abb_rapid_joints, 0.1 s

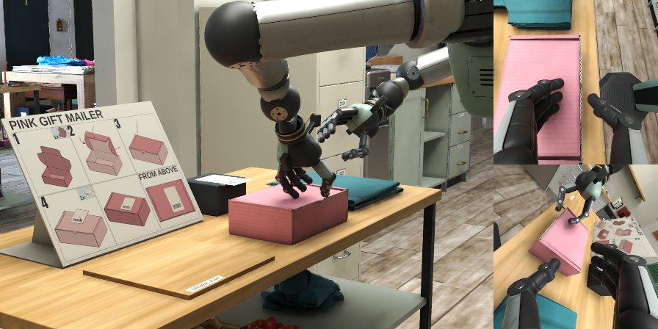R joints 69 73 -93 106 -22 37 87, 497 -180 164, 13 91 -40, 63 24 74, 48, tips 0 -34 145, 23 32 147, 0 32 147, -23 32 147. L joints 82 44 -101 116 -44 0 151, 450 21 101, 0 -58 -82, -99 8 -6, 38, tips 0 27 144, 23 -27 146, 0 -28 147, -23 -34 146. Torso joints 749. Camera -316 1409 433, 55 -82 -18, -83 -56 0
T_ROB_R: MoveAbsJ [68.6,72.8,-92.7,106.3,-22.4,37.1,87.2], vmax, fine, tool0;
T_ROB_R: g_MoveTo 47.7;
T_ROB_R: Set_thumb [0.0,-33.6,145.3];
T_ROB_R: Set_index [23.0,31.6,146.5];
T_ROB_R: Set_middle [0.0,31.9,146.8];
T_ROB_R: Set_ring [-23.0,31.9,146.6];
T_ROB_L: MoveAbsJ [81.8,44.0,-100.5,115.6,-44.5,0.4,151.3], vmax, fine, tool0;
T_ROB_L: g_MoveTo 37.9;
T_ROB_L: Set_thumb [0.0,27.5,144.4];
T_ROB_L: Set_index [23.0,-26.6,145.9];
T_ROB_L: Set_middle [0.0,-28.1,146.7];
T_ROB_L: Set_ring [-23.0,-33.6,146.3];
Set_torso [749.4];

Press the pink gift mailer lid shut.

T_ROB_R: MoveAbsJ [68.2,71.9,-91.9,105.9,-21.2,35.9,88.5], vmax, fine, tool0;
T_ROB_R: g_MoveTo 35.8;
T_ROB_R: Set_thumb [0.0,-27.6,145.3];
T_ROB_R: Set_index [23.0,24.6,146.5];
T_ROB_R: Set_middle [0.0,24.3,146.8];
T_ROB_R: Set_ring [-23.0,24.3,146.6];
T_ROB_L: MoveAbsJ [84.3,44.0,-101.0,114.5,-46.1,4.6,146.6], vmax, fine, tool0;
T_ROB_L: g_MoveTo 44.0;
T_ROB_L: Set_thumb [0.0,32.5,144.4];
T_ROB_L: Set_index [23.0,-30.6,145.9];
T_ROB_L: Set_middle [0.0,-32.1,146.7];
T_ROB_L: Set_ring [-23.0,-32.4,146.8];
